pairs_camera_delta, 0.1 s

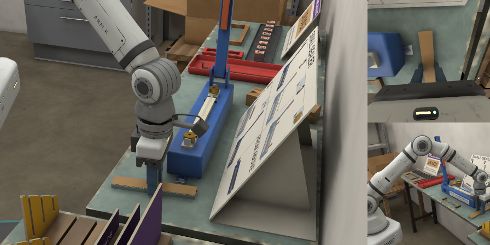R -58 122 986, -4 88 48, -18 47 -87, 28. Base. Camera 592, 4 -88 -47

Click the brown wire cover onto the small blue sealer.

position x=+1 y=-21 z=-11 grip=-28 | base forward=+0 left=+0 turn_left=+0.0
